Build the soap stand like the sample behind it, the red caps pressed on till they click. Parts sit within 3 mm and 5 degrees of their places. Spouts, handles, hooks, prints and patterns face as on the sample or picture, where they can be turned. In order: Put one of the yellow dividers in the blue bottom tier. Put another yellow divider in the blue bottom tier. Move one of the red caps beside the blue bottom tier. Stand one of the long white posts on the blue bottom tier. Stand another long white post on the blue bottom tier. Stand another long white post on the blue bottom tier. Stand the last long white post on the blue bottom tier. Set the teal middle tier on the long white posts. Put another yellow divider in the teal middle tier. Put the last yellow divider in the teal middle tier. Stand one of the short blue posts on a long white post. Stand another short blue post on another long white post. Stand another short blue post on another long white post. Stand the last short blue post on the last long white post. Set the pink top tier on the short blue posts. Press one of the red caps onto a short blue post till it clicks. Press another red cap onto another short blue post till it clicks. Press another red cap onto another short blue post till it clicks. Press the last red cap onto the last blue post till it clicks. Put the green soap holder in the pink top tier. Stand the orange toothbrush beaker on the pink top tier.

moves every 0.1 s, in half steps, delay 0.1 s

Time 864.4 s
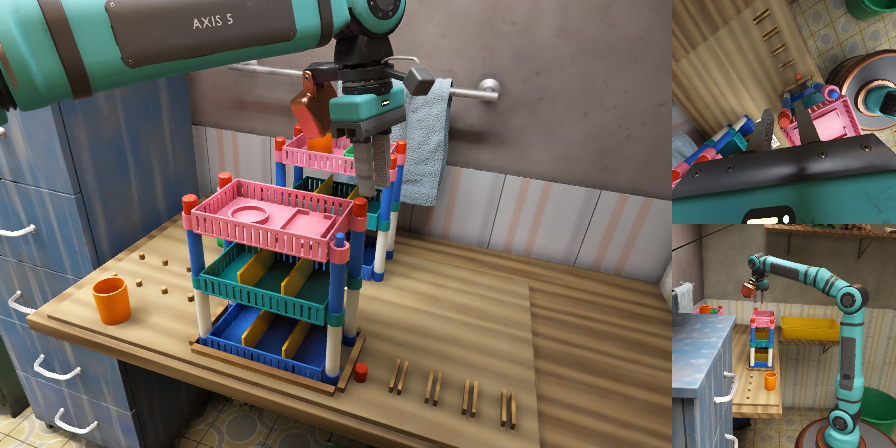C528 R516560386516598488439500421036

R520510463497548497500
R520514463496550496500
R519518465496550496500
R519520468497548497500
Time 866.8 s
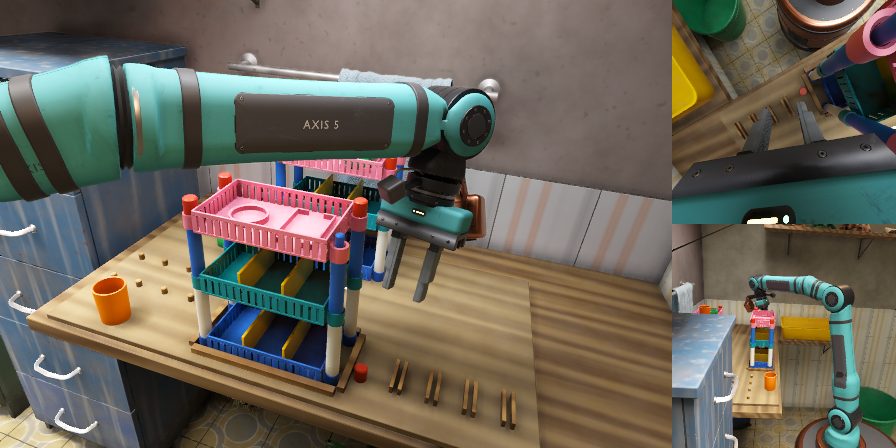C528 R526591369482595475420501560036

R493540499497548503500
R490540501497548503500
R490540501497548503500
R490542501499548504500
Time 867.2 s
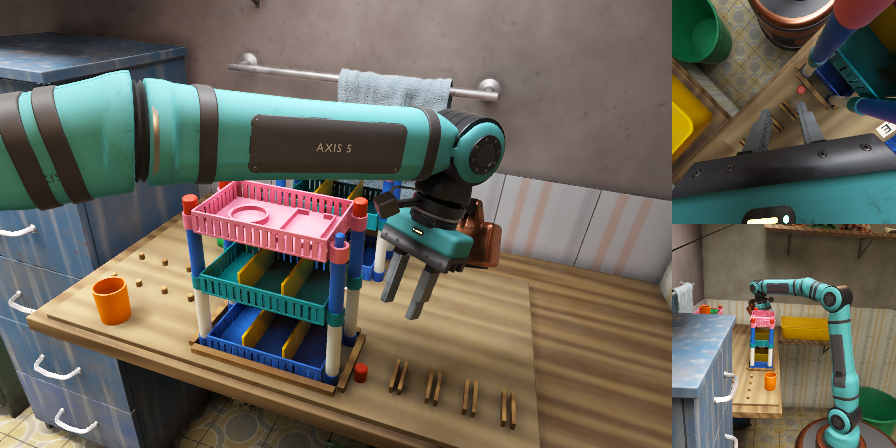C528 R525598369474594479438500578036

R490540501500548503500
R490540501500550503500
R489540503500550503500
R487540504497550503500
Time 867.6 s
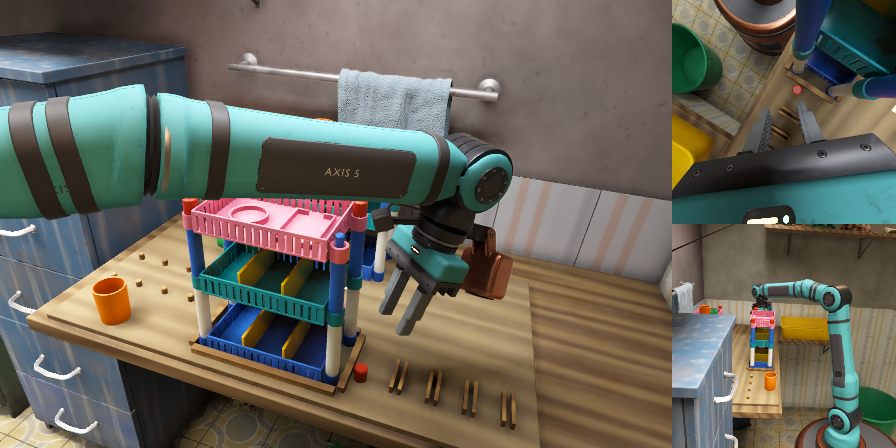C528 R524604369468594486460500592036

R486540503499548504500
R484540504499548504500
R484540501500548503500
R483540503500548503500
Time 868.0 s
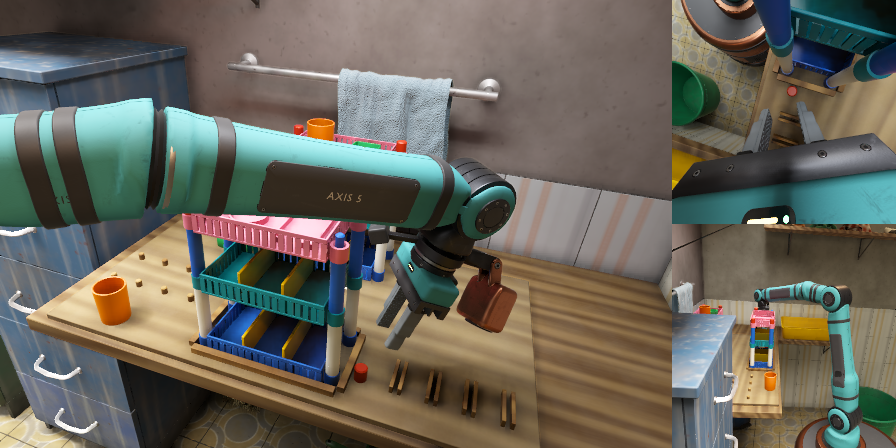C528 R522611370463593494485500599036

R483538503500548503500
R484538504500548503500
R484536504500546503500
R487534504500544503500
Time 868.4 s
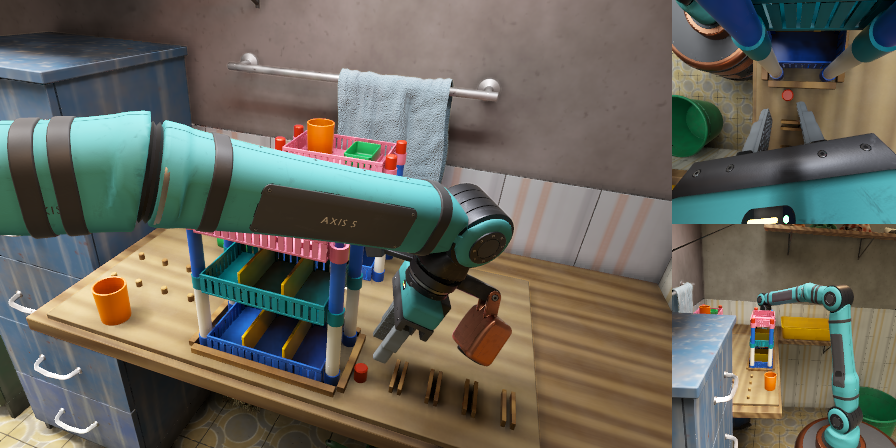C528 R520617371461592504511500599036

R489530503501536501500
R493526501501530501500
R494522500
R497518500
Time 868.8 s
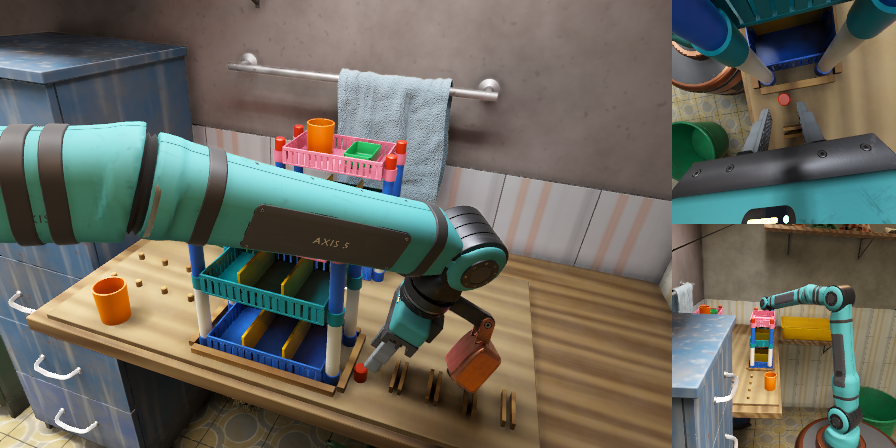C528 R519622371462592512530500595036

hold
R497506500
R497500500
hold
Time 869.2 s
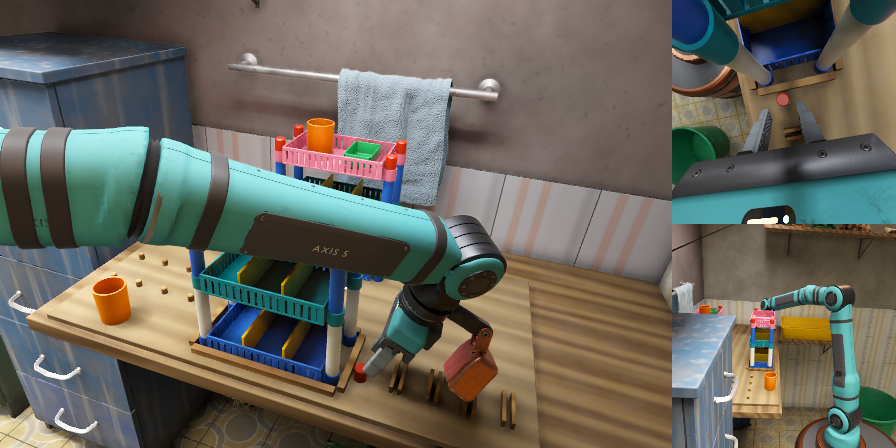C528 R519625371462591513532500595036

hold
R493508501
R487520501
R482534504
R477542505
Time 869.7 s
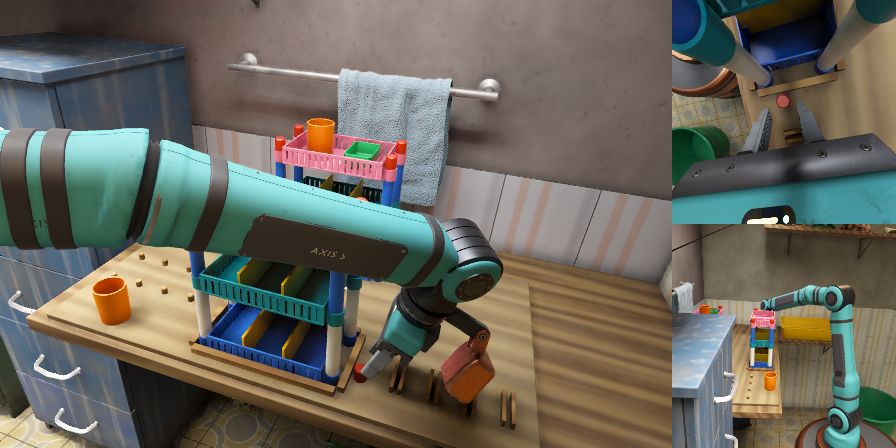C528 R518627371462591513532500595036

R479540507
R483532505
R489520503
hold
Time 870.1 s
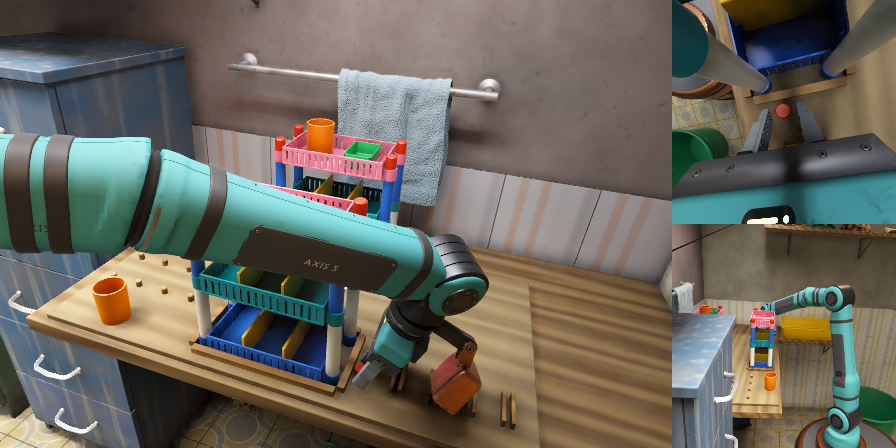C528 R515633372462591513532500595036

hold
R496498499500500500474
hold
hold
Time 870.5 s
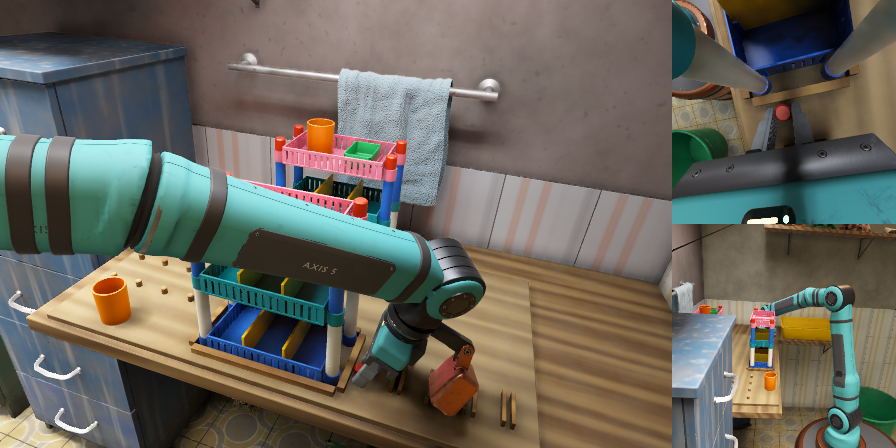C528 R515634372462591513532500595020

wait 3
R499482501
R500464500
R508440500
R517420497
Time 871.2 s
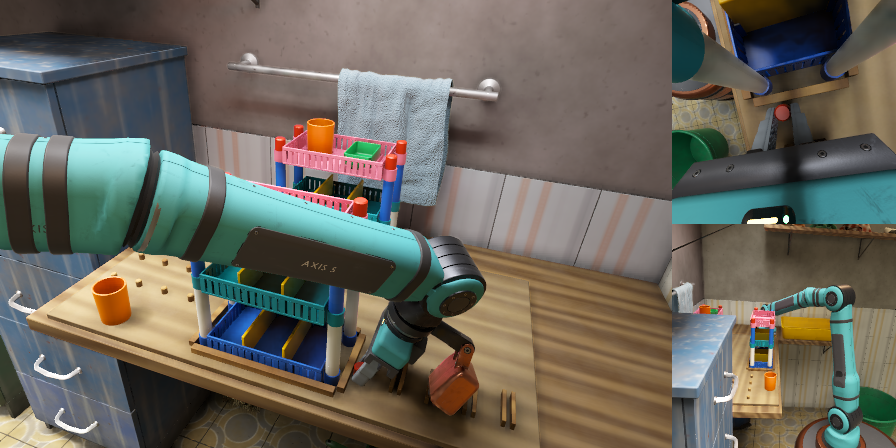C528 R515632372461591513532500595020

R527396499
R533376499
R531360500
R525354503
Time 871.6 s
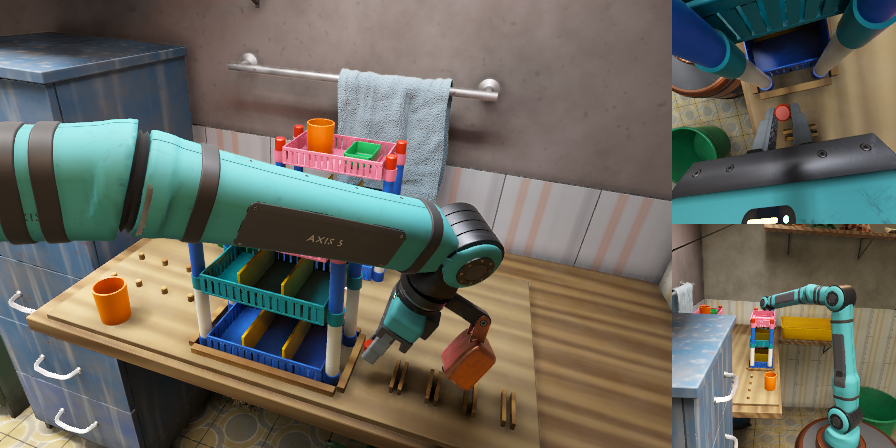C528 R518618372462591513532500595020

R506352509
R486354514
R467358521
R456360524
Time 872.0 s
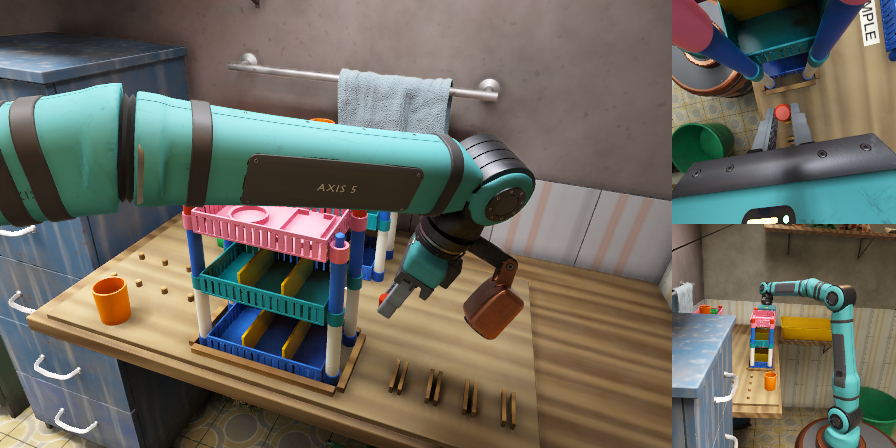C528 R521597373462592513532500595020

R455358517
R456360507
R449376488
R439402473
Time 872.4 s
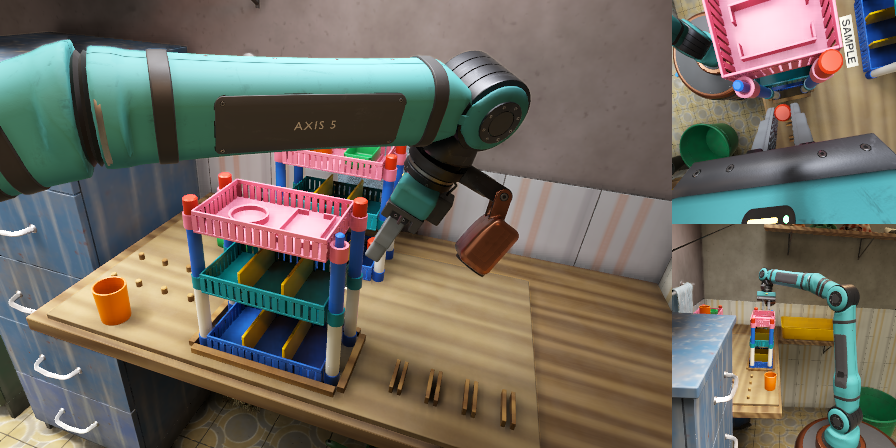C528 R515575376462592513532500595020

R435438465
R438468465
R456494476
R476506487
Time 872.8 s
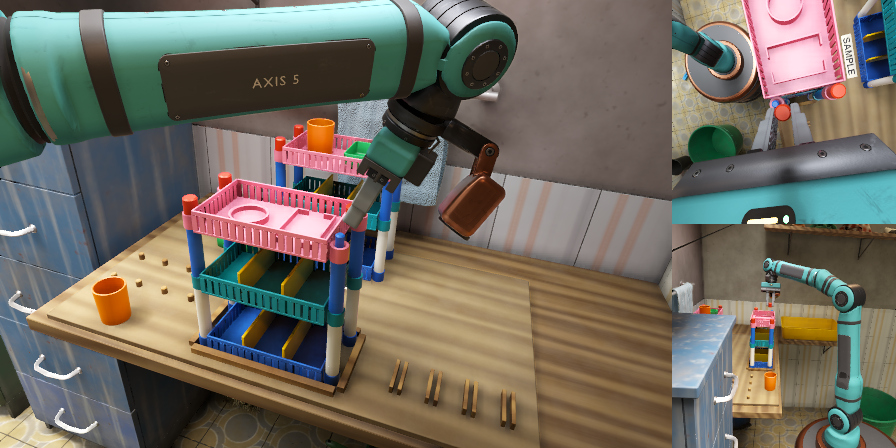C528 R506563372462591513532500595020

hold
R496504499
R496500499
hold
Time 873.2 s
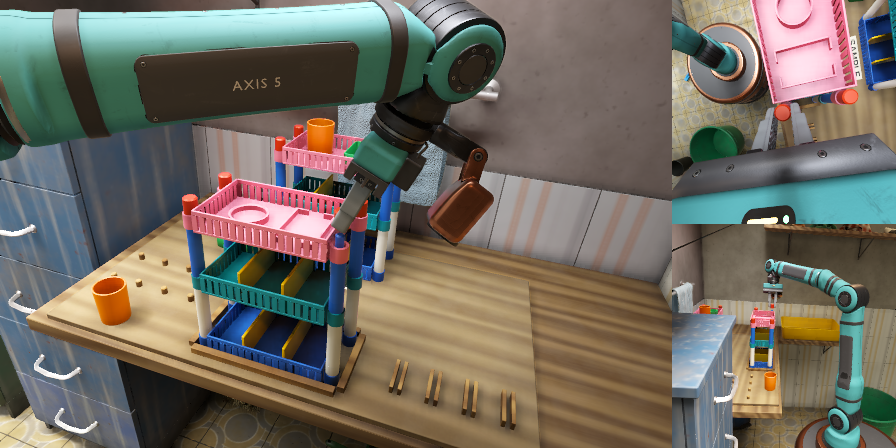C528 R504564370461591513532500595020

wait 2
R497504500
R497510500
R497518500
R496522499
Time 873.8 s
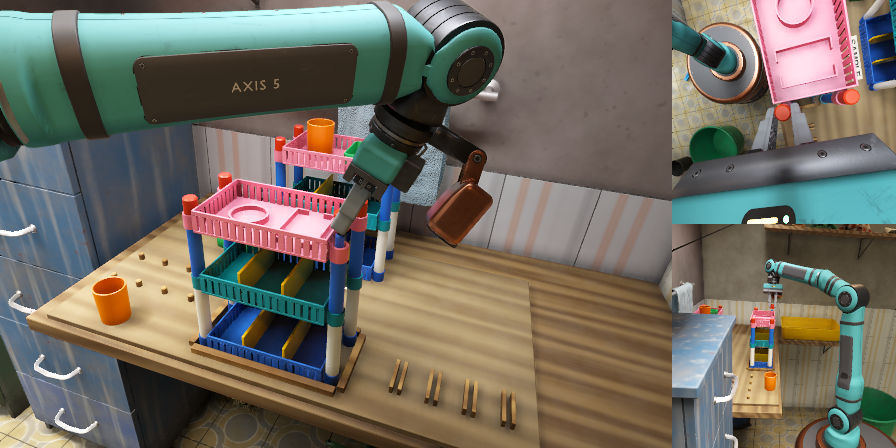C528 R504565370461591513532500595020

R496524499
R497524500
R497526500
R497526500
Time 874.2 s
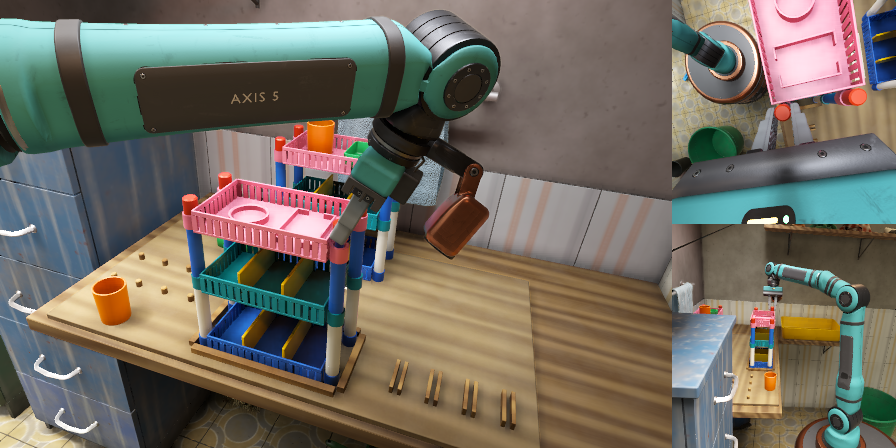C528 R503569370461591513532500595020

R497522500
R497518500
R497518500
hold
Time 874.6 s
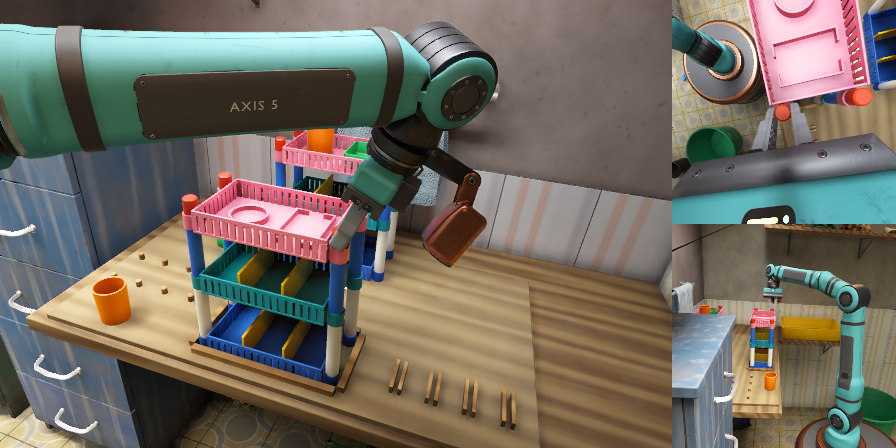C528 R503571370462591513532500595020

hold
R497508500
R497500500499500499510
R497498500
